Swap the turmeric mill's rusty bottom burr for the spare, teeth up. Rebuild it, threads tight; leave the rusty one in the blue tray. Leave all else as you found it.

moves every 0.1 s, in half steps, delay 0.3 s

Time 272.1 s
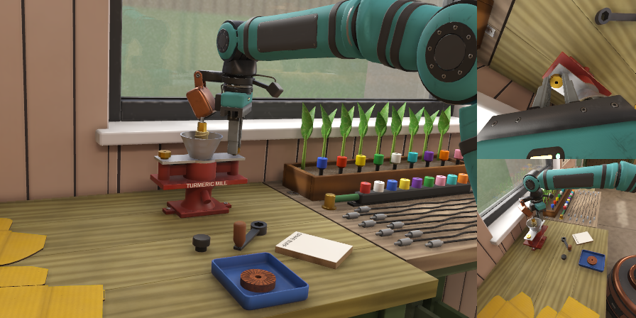C514 R504564530500600500471500404023

R501498499500656500500
R501498498500656500500
R501498498500656500500
R500498498500656500500
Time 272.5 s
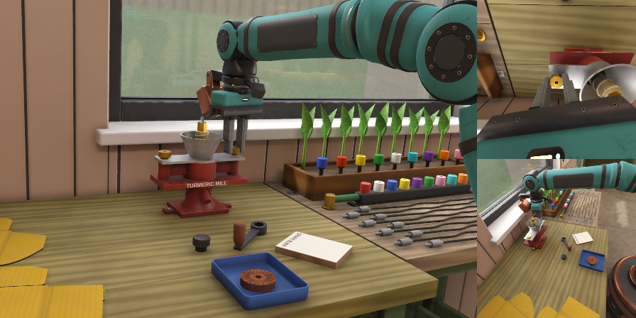C514 R504564530500600500413500451023

R502498498500656500500
R502498498500656500500
R502498499500656500500
R502498499500656500500
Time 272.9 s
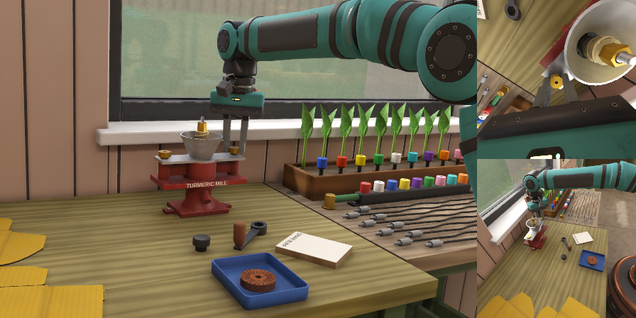C514 R504564530500600500405500532023

R501498498500656500500
R501498498500656500500
R501498498500656500500
R500498498500656500500
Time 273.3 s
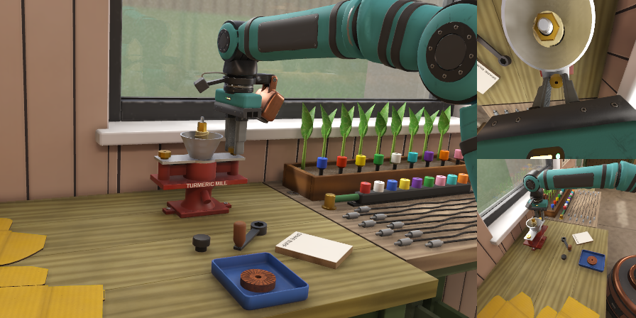C514 R504564530500600500461500592023

R500498500500650500500
R500498500500610500500
R502498499500564500500
hold
